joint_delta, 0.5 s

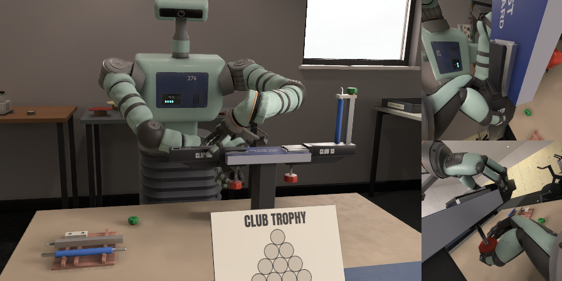R joints 69 -7 -84 71 97 158 -68, 495 103 132, 92 20 -34, 24 -97 8, 32, tips 8 15 104, 17 59 105, 3 60 106. L joints 84 36 -65 66 -83 113 -5, 495 19 221, 0 -67 -75, 100 -1 0, 34, tips 12 -13 105, 16 -59 105, 3 -60 105. Torso joints 219. Base. Camera 1562 -181 498, -96 19 -22, 19 98 2

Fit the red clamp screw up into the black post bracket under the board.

R474574501623574346572483t508521495i499488497m501492497 L498505501507500499502485t503466489i501522493m501512496 B500500500
